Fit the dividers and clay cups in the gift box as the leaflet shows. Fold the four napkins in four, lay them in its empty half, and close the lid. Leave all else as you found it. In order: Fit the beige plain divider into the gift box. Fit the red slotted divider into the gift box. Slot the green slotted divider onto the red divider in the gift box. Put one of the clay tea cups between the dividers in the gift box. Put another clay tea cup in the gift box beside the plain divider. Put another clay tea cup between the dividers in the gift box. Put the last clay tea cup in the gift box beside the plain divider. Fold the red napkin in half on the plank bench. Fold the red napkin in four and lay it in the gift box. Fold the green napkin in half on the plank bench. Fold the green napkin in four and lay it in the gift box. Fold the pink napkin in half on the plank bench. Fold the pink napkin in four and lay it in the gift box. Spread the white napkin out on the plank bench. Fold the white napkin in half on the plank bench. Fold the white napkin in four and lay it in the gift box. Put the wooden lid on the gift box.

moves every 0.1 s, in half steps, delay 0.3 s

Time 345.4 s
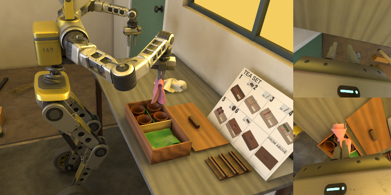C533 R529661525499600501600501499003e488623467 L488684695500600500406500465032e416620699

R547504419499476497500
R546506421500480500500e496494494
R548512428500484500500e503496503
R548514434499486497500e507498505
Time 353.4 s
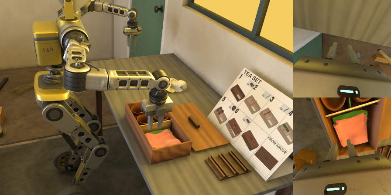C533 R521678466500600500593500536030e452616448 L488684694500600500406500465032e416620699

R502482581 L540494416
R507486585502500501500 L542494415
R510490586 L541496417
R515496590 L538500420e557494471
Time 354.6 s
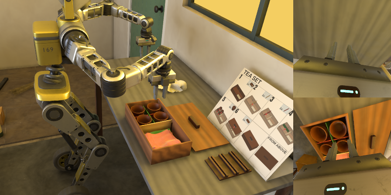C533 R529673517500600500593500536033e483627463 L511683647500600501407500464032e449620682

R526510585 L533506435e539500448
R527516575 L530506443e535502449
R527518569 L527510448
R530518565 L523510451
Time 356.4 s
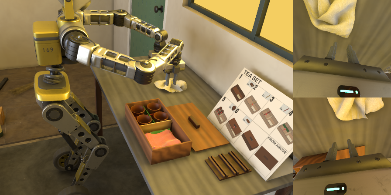C533 R545683565500600500593500536033e508636504 L530689611500600500407500464032e470625651

L508528490500498500500
L506532487
L506532487
L508530490
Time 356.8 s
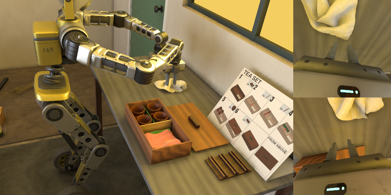C533 R545683565500600500593500536033e508635504 L530692610500600500407500464032e471627649

L506526494
L501524496
L501520498
L501518498
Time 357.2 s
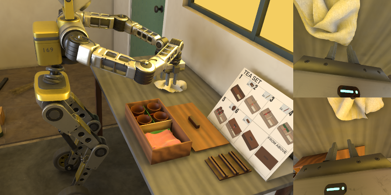C533 R545683565500600500593500536033e508635504 L532698607500600500407500463032e472631645

L501516498
L501514498
L500510500e498498499
L499506502
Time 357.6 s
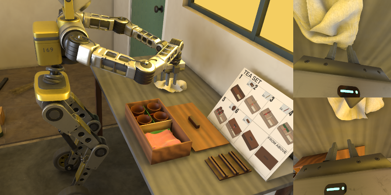C533 R545683565500600500593500536033e508635504 L532703607500600500407500463032e472633643

L499504502
hold
hold
L503504503500500500495
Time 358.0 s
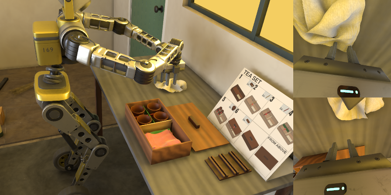C533 R545683565500600500593500536033e508635504 L532705607500600500407500463032e472634642

L507504505500500500490
L508504503
L506504502500500500497
L506504502
L506504502500500500496
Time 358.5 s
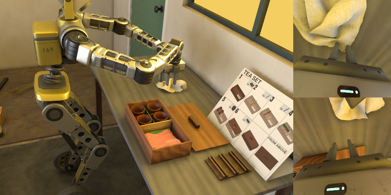C533 R545683565500600500593500536033e508635504 L533705607500600500407500463022e472634642

L504504501
L504504501500500500496
L506504502
L506504502500500500497
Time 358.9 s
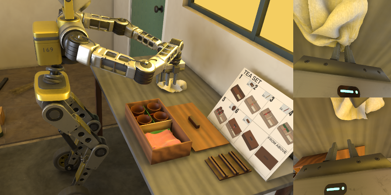C533 R545683565500600500593500536033e508635504 L534705607500600500407500463015e472634640

hold
L503504503
L503504503501498498497
hold
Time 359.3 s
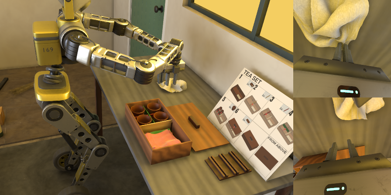C533 R545683565500600500593500536033e508635504 L535705607500600500407500463008e472634639

L501504503500500500505
hold
L499504502500500500495
hold
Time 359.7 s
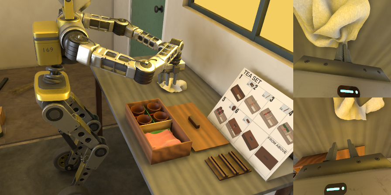C533 R545683565500600500593500536033e508635504 L536705608501600500407501463002e472634639

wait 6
L499502502
L497498503
L494492504501500503500
L494486504
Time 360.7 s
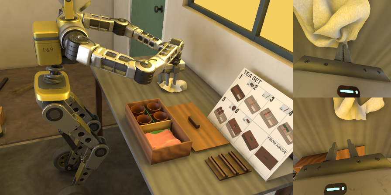C533 R545683565500600500593500536033e508635504 L536705608501600500407501463001e472634640

L492484504
L486486510
L478488516
L473492518
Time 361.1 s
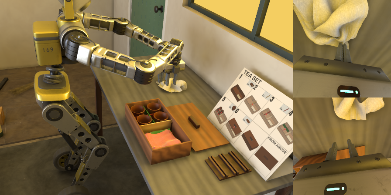C533 R545683565500600500593500536033e508635504 L535703609500600500407500463001e472633642

L469496521
L468498521
L465498522e486488542
L465498522
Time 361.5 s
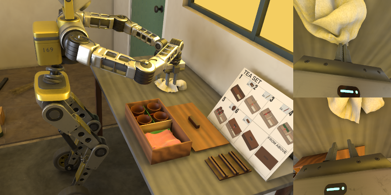C533 R545683565500600500593500536033e508635504 L530701611500600500407500463001e470631649

L467498522
L467498522
L467498522
L467498522
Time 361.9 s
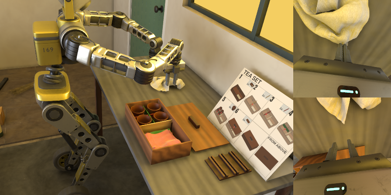C533 R545683565500600500593500536033e508635504 L523700616500600500407500463001e467629658

L469498521
L475500517
L483500511
L489500507
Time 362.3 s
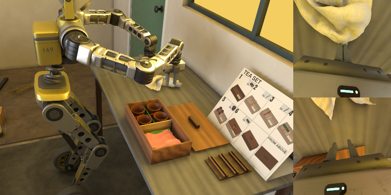C533 R545683565500600500593500536033e508635504 L516700621500600500407500463001e462628667

L494500504
L497500501
hold
hold
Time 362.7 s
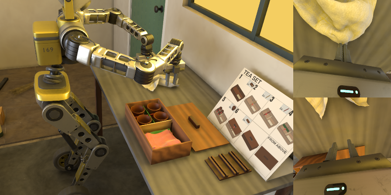C533 R545683565500600500593500536033e508635504 L512700624500600500407500463001e459628671

R496504505500496500500
R490508511500492500500
R481514519500486500500
R474518525500482500500
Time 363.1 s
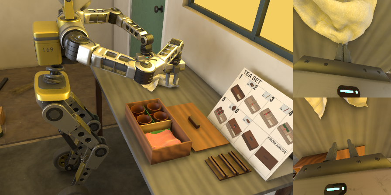C533 R545683565500600500593500537033e508635504 L511700624500600500407500463001e459628671

R467522533499478497500
R461524539499474497500
R459526539500472500500
R462528538500472500500
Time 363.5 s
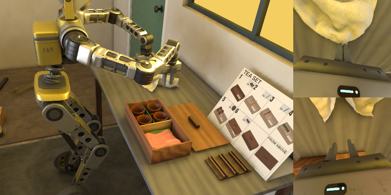C533 R541686570500600500588500547033e508637505 L511700624500600500407500463001e459628671

R465528534500476500500
R468528531500482500500
R474530525500486500500
R481532519500492500500
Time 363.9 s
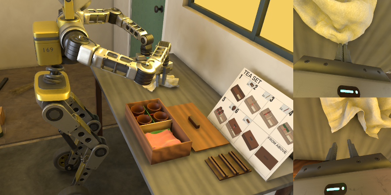C533 R532692578501600500577500564033e508640510 L511700624500600500407500463001e459628671

R489530513
R493528508
R496524505
R497520503
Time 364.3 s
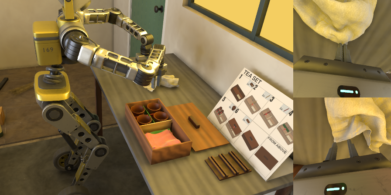C533 R527699583501600500571500571033e507643514 L511700624500600500407500463001e459628671

R497518501
R500516500
R502510501
R500506500500500500497
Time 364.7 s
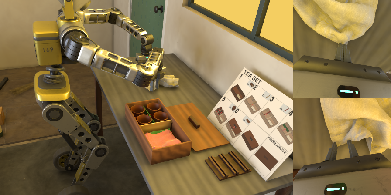C533 R526704584501600500571500571033e507646515 L511700624500600500407500463001e459628671

R501506498500500500509
hold
hold
hold
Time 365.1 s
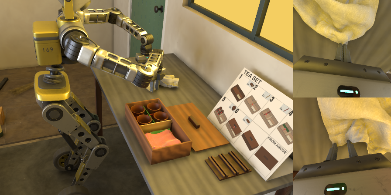C533 R526705584501600500571500571030e506646515 L511700624500600500407500463001e459628671

hold
R502506501500500500495
R506506502500500500490
R507506505
R505506504500500500497
R503506503
R503506503500500500496
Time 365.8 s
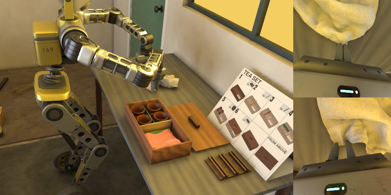C533 R526705585500600500571500571022e506646515 L511700624500600500407500463001e459628671

R505506504
R505506504500500500496
R503506503
R503506503500500500497
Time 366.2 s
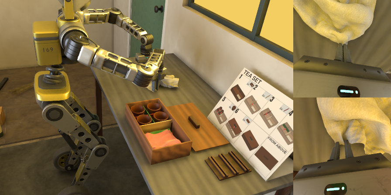C533 R527705585500600500571500571015e507646516 L511700624500600500407500463001e459628671

R503506503
R503506503
hold
hold
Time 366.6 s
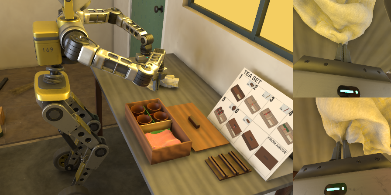C533 R528705586500600500571500571008e507646517 L511700624500600500407500463001e459628671

R501506498498500499497
hold
R501506498500500500505
R501506498500500500495
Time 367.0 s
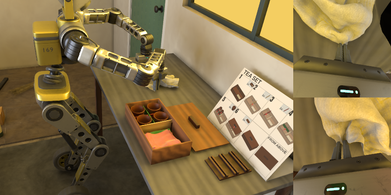C533 R528705587500600500571500571008e507646518 L511700624500600500407500463001e459628671

hold
hold
hold
hold
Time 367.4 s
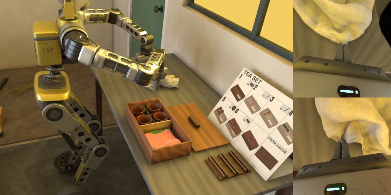C533 R528705587500600500571500571002e507646518 L511700624500600500407500463001e459628671

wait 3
R501502498 L502498501
R501498496500504500500 L502496501
R501490496500508500500 L502492501
R502482494500510500500 L502488501500502500500
R504476495500512500500 L501486503
R504472495500514500500 L501484503
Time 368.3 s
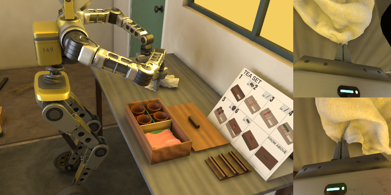C533 R529705586500600500572500569002e507646518 L511699624500600500407500463001e459628671

R503470492500514500500 L501484503
R503468492500514500500 L503482503
R505466493499514502500 L503478503
R505464493499514502500 L502472505
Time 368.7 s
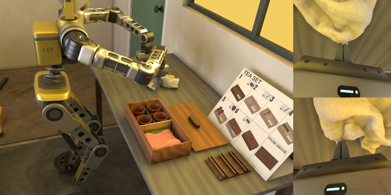C533 R529699585500600500578500562002e507644517 L512696625500600500407500464001e459627671

R507460492500516500500 L502464505e499474504
R507454492500516500500 L504458506
R507452492498514499500 L505454504
R507452492500514500500 L506452506
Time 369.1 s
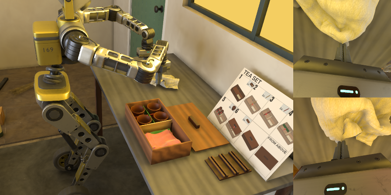C533 R530692584500600500585500553002e508641515 L512690625500600500407500464001e459624672

R507450492500514500500 L506452506
R508450490500512500500 L504452506
R506450494500510500500 L503450503
R504448495500508500500e505462498 L503448503
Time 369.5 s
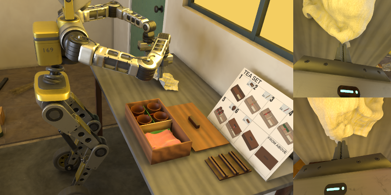C533 R532681582500600500590500544002e509637514 L513680627500600500407500464001e458619672

R503446497e505452498 L503446503
R503446497500502500500e504448499 L504446501
R503446499e504448501 L502446501
R503446499e499450502 L502446501e499486497
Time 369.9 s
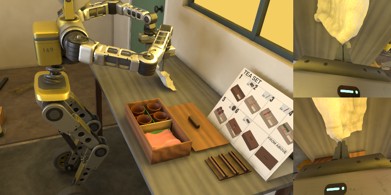C533 R533669580500600500593500537002e510630514 L514669628500600500407500464001e458614673

R503444499e499450504 L504444501e498470493
R503446499e497448503 L502448501
R503452499e496452505 L502452501
R502460501e496466505 L502460501
